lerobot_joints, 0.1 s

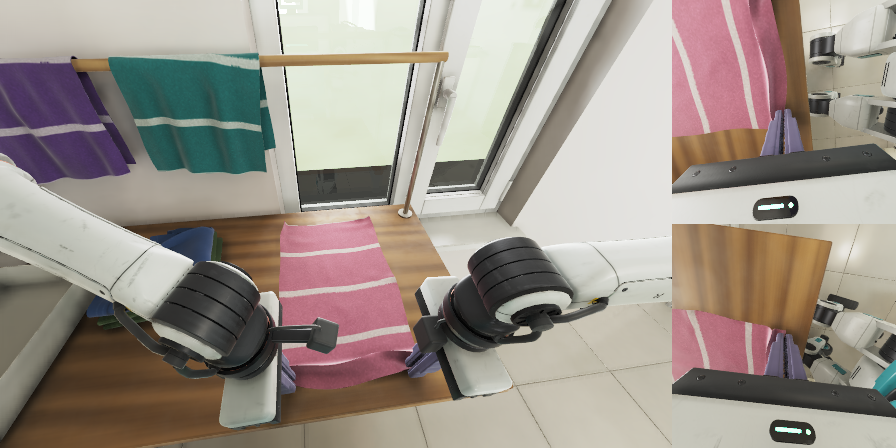R joints 90 48 -99 138 -100 77 -5, 304 -129 21, 6 12 -99, -99 -12 -7, 4. L joints 107 29 -114 138 -98 64 27, 281 77 21, 8 -9 -99, -99 -13 -7, 4. Torso joints 269. Base. Head 0 42. Camera 154 0 465, 74 0 -67, 0 -100 0
{"right_j1.pos": 90.3, "right_j2.pos": 47.7, "right_j3.pos": -99.3, "right_j4.pos": 138.3, "right_j5.pos": -100.3, "right_j6.pos": 77.3, "right_j7.pos": -5.5, "right_grip.pos": 3, "left_j1.pos": 107.4, "left_j2.pos": 28.6, "left_j3.pos": -114.5, "left_j4.pos": 138.2, "left_j5.pos": -98.2, "left_j6.pos": 64.4, "left_j7.pos": 26.5, "left_grip.pos": 3, "t1.pos": 269.2, "forward.pos": 0.0, "left.pos": 0.0, "turn_left.pos": 0.0, "pan.pos": 0.0, "tilt.pos": 42.0}

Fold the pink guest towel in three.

{"right_j1.pos": 91.5, "right_j2.pos": 47.9, "right_j3.pos": -98.1, "right_j4.pos": 138.7, "right_j5.pos": -98.3, "right_j6.pos": 78.1, "right_j7.pos": -5.5, "right_grip.pos": 0, "left_j1.pos": 109.1, "left_j2.pos": 28.7, "left_j3.pos": -113.7, "left_j4.pos": 138.8, "left_j5.pos": -95.9, "left_j6.pos": 64.5, "left_j7.pos": 26.3, "left_grip.pos": 0, "t1.pos": 271.7, "forward.pos": -0.1, "left.pos": 0.1, "turn_left.pos": 0.0, "pan.pos": -0.1, "tilt.pos": 42.0}
